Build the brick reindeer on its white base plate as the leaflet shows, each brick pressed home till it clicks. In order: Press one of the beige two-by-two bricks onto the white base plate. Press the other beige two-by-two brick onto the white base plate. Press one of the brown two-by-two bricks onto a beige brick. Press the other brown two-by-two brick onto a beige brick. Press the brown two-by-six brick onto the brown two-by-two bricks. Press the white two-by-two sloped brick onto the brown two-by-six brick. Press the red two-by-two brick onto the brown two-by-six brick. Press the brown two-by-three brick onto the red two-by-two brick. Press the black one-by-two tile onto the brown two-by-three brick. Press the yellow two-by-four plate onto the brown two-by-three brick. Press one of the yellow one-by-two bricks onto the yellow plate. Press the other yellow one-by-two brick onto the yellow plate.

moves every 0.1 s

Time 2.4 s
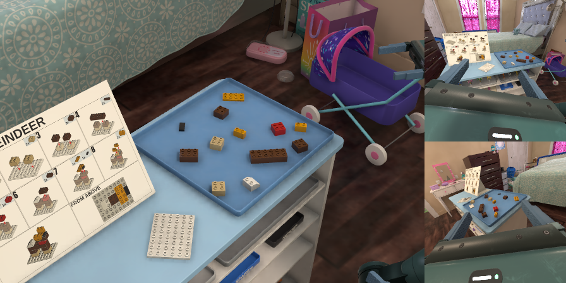C540 R617711582401509489488498599110e692740525 L555693392446507584582525551110e652719332

hold
B504502502
B514509507
B528517514
B540525519
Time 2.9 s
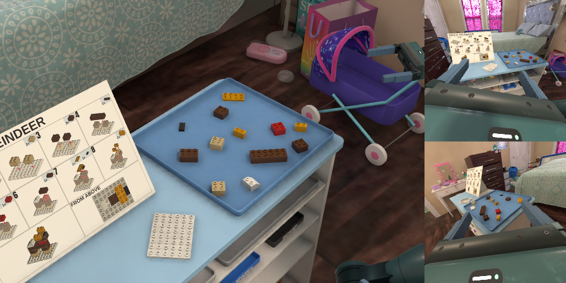C540 R605711578401509486486498599110e685740523 L549693385444507583581525553110e648719329

B546529522
B547530523
B543527522
B535522517
B523514511
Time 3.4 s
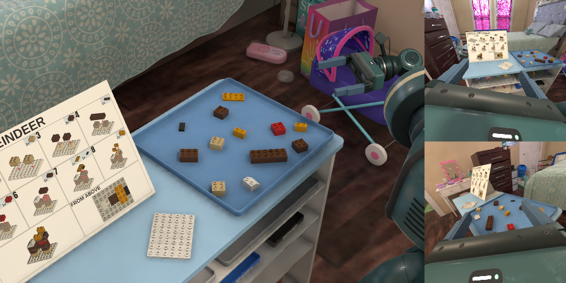C540 R572711562403510479478498598110e655740513 L530694366438507578577525559110e634719317

hold
hold
hold
hold
hold
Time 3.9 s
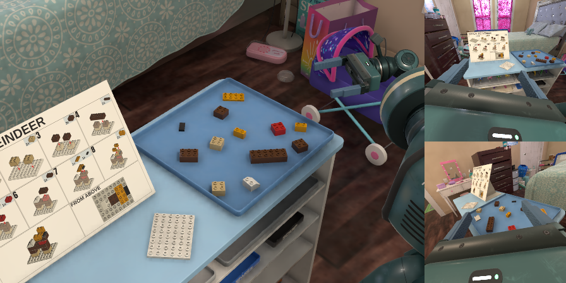C540 R571711561403509478478498598110e652740512 L530693365438507578577525559110e633719316

hold
R494503506503502500460
R486505513506505499460
R479507520509508498460
R475508524512510498460
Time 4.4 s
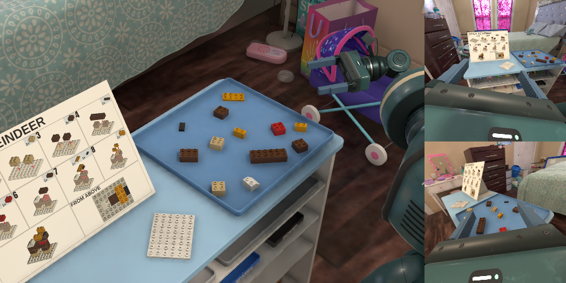C540 R565713567402513487486489598088e650741514 L530693365438507578577525559110e633719316

R473508526514510498460
R473507527515510498461
R475505526516511498500
R476502525516510498500
R478500523517510498500
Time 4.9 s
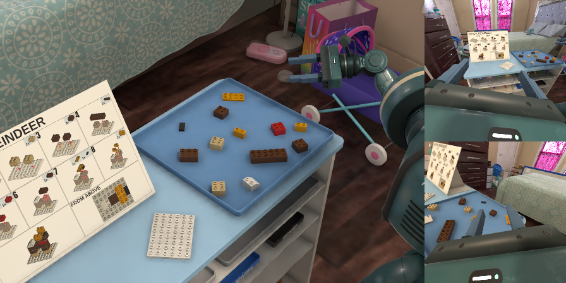C540 R551715581402517509502462592044e642743520 L530693365438507578577525559110e632719316

R479498522517509498500
R480495520517509498500
R481493519517508499500
R483491516518507499500
R484489515518507499500
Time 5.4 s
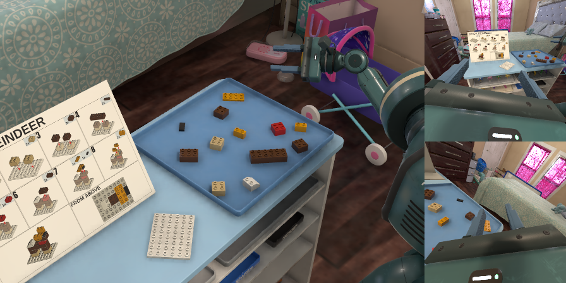C540 R541712590405513528513434574044e635744524 L530693365438507578577525559110e632719316

R484487513518507499500
R485486512518507499500
R485484510518506500500
R486484509518506500500
R487483507518505500500
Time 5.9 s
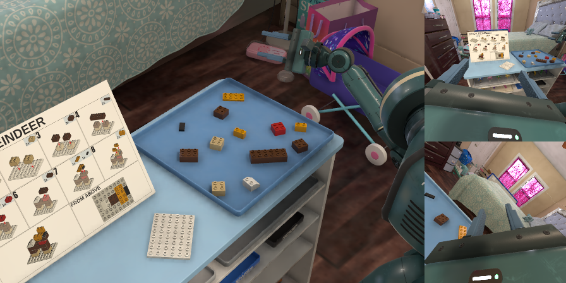C540 R533704596409502541519414547044e628744528 L530693365438507578577525559110e632719316

R487481505518505500500
R487480503518505500500
R488480502518505500500
R488479500518504501500
R488478499518504501500
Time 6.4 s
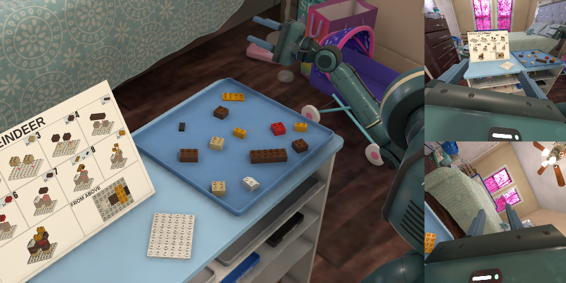C540 R526693597413487547522404514044e622744531 L530693365438507578577525559110e632719316

R489477497519504501500
R490477494519504501500
R490477492518504501500
R489477491518503501500
R490477490519503501500
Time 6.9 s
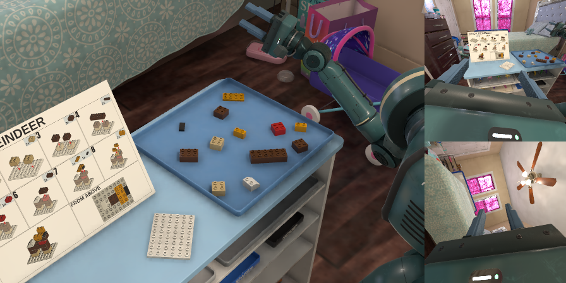C540 R520681593416469545524405479044e617743534 L530693365438507578577525559110e632719316

R491478488519503501500
R491478486518503502500
R491478484518502502500
R491479483519502502500
R491480482519502502500
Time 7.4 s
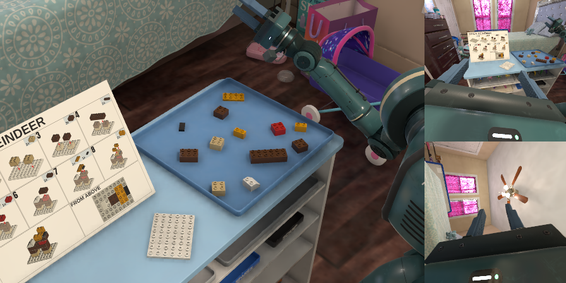C540 R516670585419453535525419447044e615740538 L530693365438507578577525559110e632719316

R492480480519502502500
R492481479518502502500
R492483477518502502500
R493484477519502502500
R494485476519501502500
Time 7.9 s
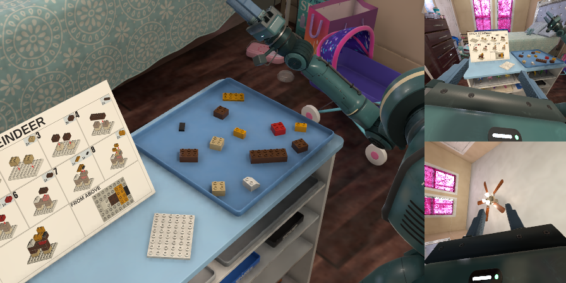C540 R512660574422440520525443422044e614736543 L530693365438507578577525559110e632719316

R493486475519501502500
R493488474519501502500
R493489473519501502500
R494491472518501502500
R495492472518501503500
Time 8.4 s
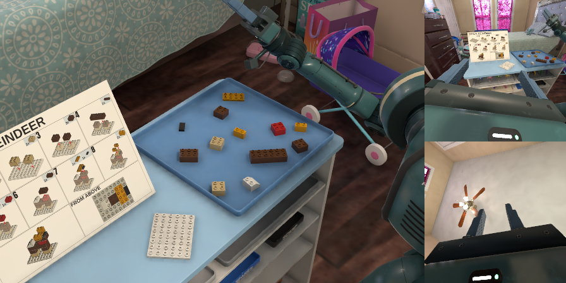C540 R508654559425434499525473407044e613731549 L530693365438507578577525559110e632719316

R495493471519500503500
R494495471519500502500
R494498471519500502500
R495499471519500502500
R496500471519500502500
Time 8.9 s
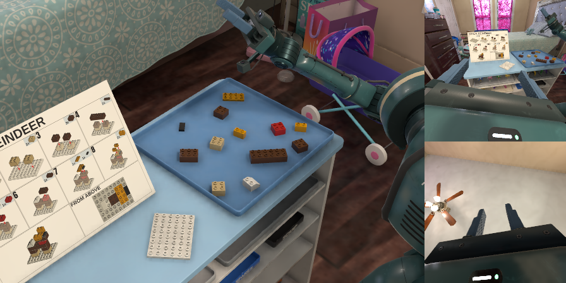C540 R506652544428435476525508403044e612724554 L530693365438507578577525559110e632719316

R496502470519500502500
R496504471518500503500e496490507
R496506472518499503500e496490507
R496508473519499502500e496487508
R497509473519499502500e498484509
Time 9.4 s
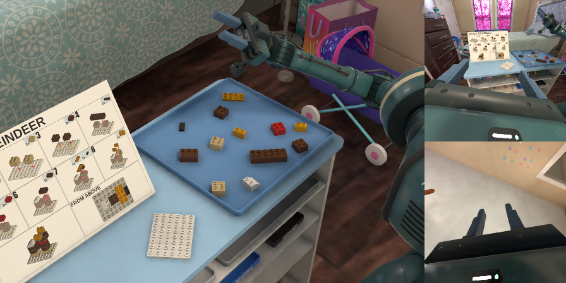C540 R503655529431443455524541412044e610718559 L530693365438507578577525559110e632719316

R497510474519499502500e498483509
R497512475519499502500e498483509
R497514476519499502500
R497516477519499502500
R498517479519498502500
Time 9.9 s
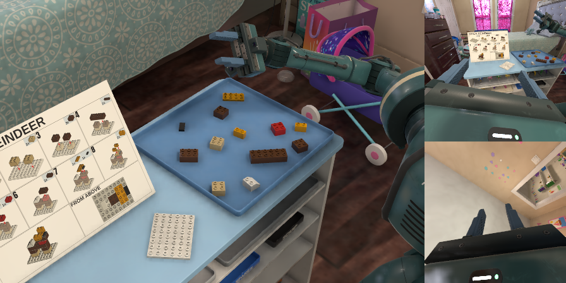C540 R502663516434460436523570432044e609709563 L530693365438507578577525559110e633719316

R498517482517498501500
R498512489511499500500
hold
R500501499
hold
R500501499501500500500
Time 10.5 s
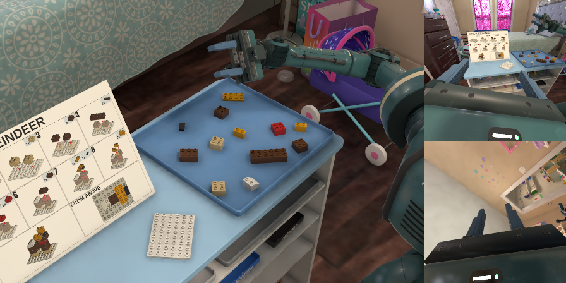C540 R502667512436468430524578442044e608704565 L530693365438507578577525559110e633719316

R499508493508499501500
R498517487515499501500
R498521485518499501500
R499523486519498501500
R499524488519498501500
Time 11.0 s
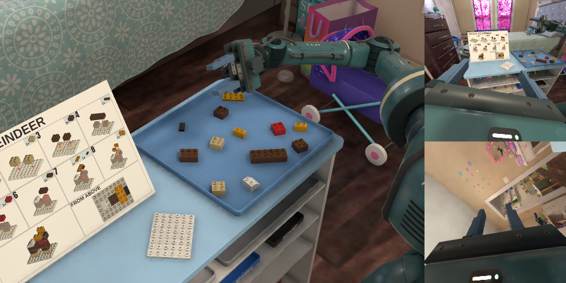C540 R501676506438488423523592467044e607697567 L530693365438507578577525559110e633719316

R499525489519498501500
R499526491519497500500
R499526494519497500500
R499526497519498500500
R500526498519498500500
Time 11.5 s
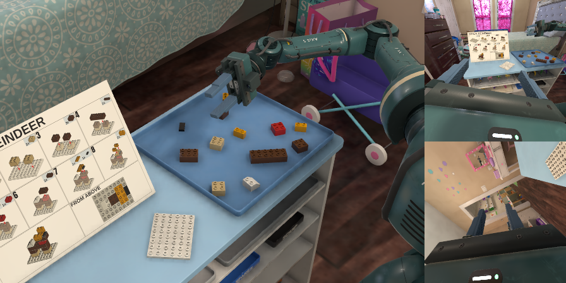C540 R500690503441515421523597501044e604686569 L530693365438507578577525559110e633719316

R501526499519497500500
R501527502519497499500
R500527505519498499500
R500527507519498499500
R501526508519498499500
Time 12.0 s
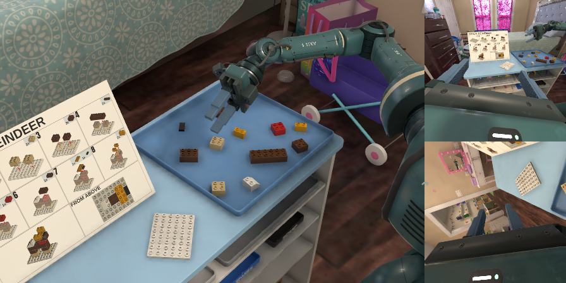C540 R501704505445542428523591535044e602686569 L530693365438507578577525559110e633719316

R502525511519498498500
R502524513519498498500
R502524515518498498500
R502523517518498498500
R503522519519498497500
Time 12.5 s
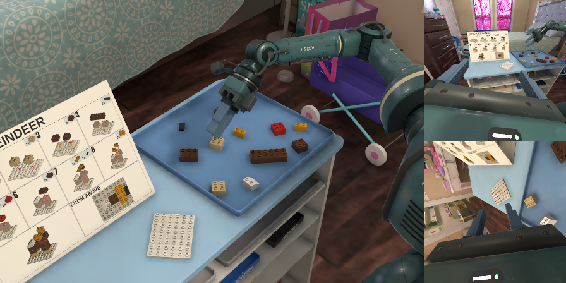C540 R502717513450566445525573564044e600687568 L530693365438507578577525559110e633719316

R503521522519498497500
R504520523519499497500
R504518524519499496500
R505516526519499496500
R505514528518499496500
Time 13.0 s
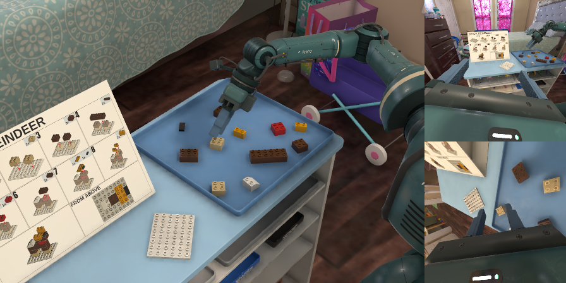C540 R504726526456584470527545585044e598688568 L530693365438507578577525559110e633719316

R507512529519500495500
R507511530519500495500
R507508530518500495500
R508506531517500495500
R508504529516500495500
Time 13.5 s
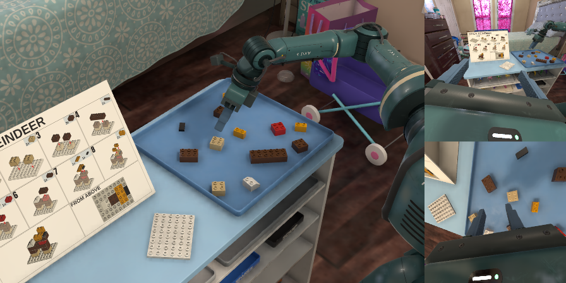C540 R508730542464593499529513595044e598688568 L530693365438507578577525559110e633719316

R506503524514501496500
R505502517510501497500
R503501509505501498500
R501500503502500499500
R500500500
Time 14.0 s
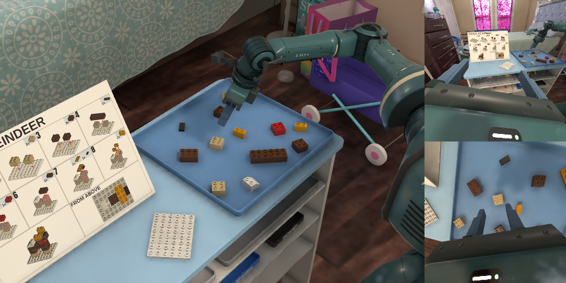C540 R510731548468594510530500595044e597688568 L530693365438507578577525559110e633719316

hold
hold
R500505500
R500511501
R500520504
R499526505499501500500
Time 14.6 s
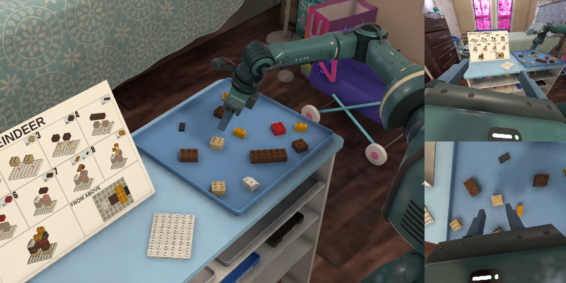C540 R510737549468594510530500595044e598688568 L530693365438507578577525559110e633719316

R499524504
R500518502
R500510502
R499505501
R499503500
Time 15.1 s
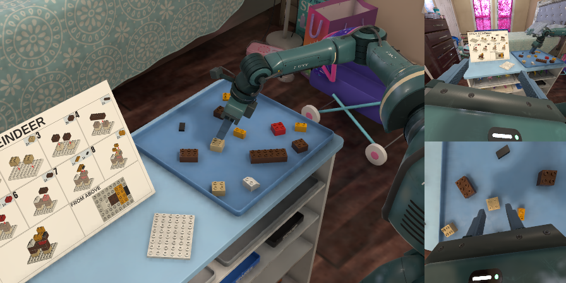C540 R509744550468594510531500595044e598689568 L530693365438507578577525559110e633719316

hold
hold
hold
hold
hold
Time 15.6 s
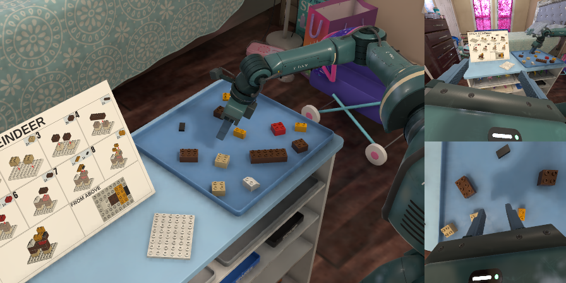C540 R509744550468594510531500595044e598690568 L530693365438507578577525559110e633719316

hold
hold
R500494499
R502489496
R506486484500499499500
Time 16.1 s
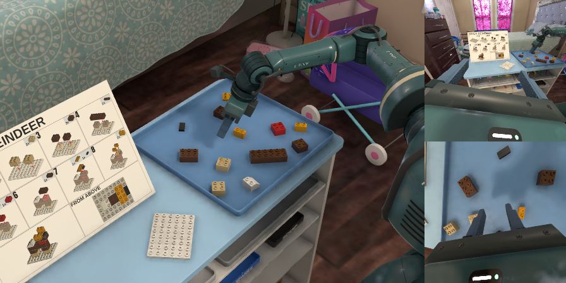C540 R510741549468594510531500595044e598689568 L530693365438507578577525559110e633719316

R509487470500498499500
R510494461500498499500
R509503460500498499500
R504511472
R499514487500499499500
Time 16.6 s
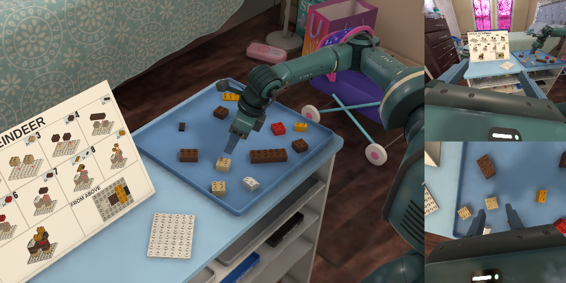C540 R514742532469595509528500596044e594694566 L530693365438507578577525559110e633719316

R498512496
R499506500
R500502500
R500502500
hold
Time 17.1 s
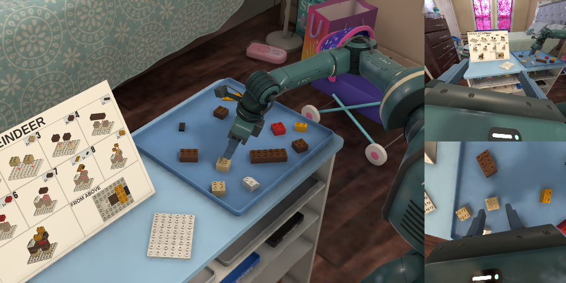C540 R513744531470595509528500596044e593696566 L530693365438507578577525559110e633719316

hold
hold
R497506498
R495513496500500501500
R494517496
R495517498
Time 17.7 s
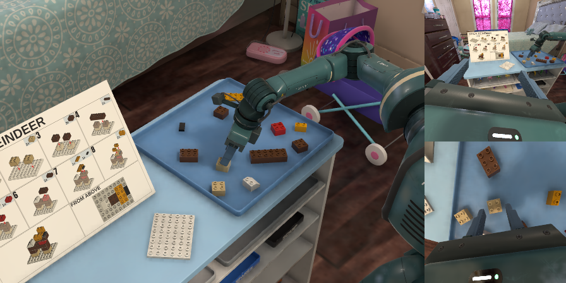C540 R511750530469595509528500596044e592698565 L530693365438507578577525559110e633719316

R495515499
R496513500
R497510501
R498507501
hold
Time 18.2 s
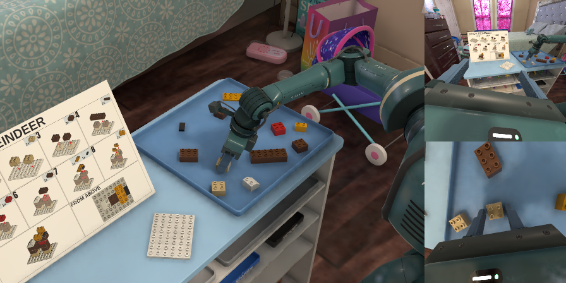C540 R509755530469595509528500596044e591702563 L530693365438507578577525559110e633719316

hold
R500500500500500500460
R500500500500500500460
R500500500500500500460
hold
